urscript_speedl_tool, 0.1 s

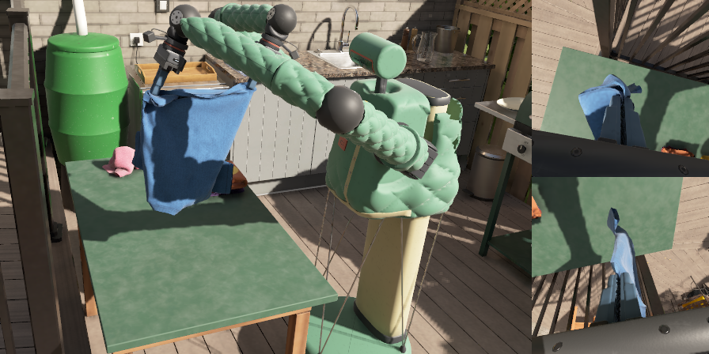R -13 476 1617, -38 91 -17, 41 0 -91, 3. L -280 476 1497, -38 91 -17, -41 0 91, 3. Base. Camera 1856, 3 44 90, 100 -7 0

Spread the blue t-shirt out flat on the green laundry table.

speedl(in_tool([0.005, 0.002, -0.005, 0.00, 0.00, 0.00]), a=5) # right
rq_move(241) # right
speedl(in_tool([-0.004, -0.002, -0.006, 0.00, 0.00, 0.00]), a=5) # left
rq_move(253) # left
set_base([0.000, 0.000, 0.00])
